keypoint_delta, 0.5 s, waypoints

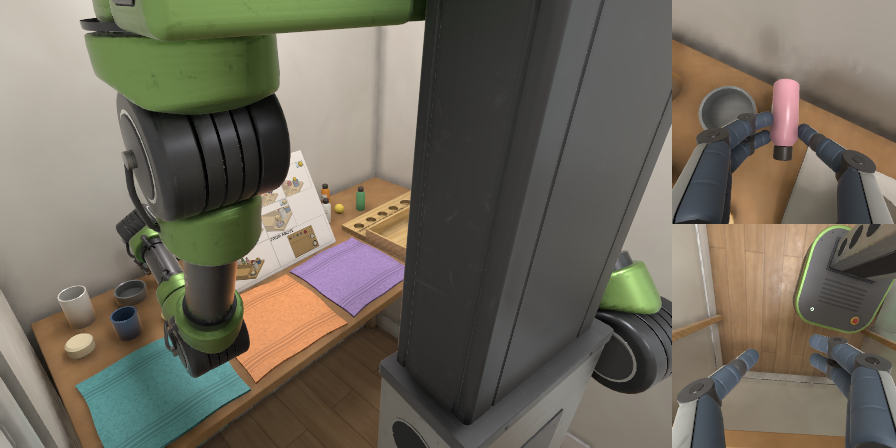R 256 690 721, 0 100 0, -58 0 -82, 55, tips 0 -37 146, 12 36 147, -12 36 147. L -482 604 870, -44 84 31, 46 -9 88, 25, tips 0 22 145, 12 -20 147, -12 -21 146. Base. Camera 677, -1 50 87, 100 2 0

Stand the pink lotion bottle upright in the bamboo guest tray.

R500500500t500500500i500500500m500500500 L498481492493502485507499513t500487496i500509497m500510497 B500500500
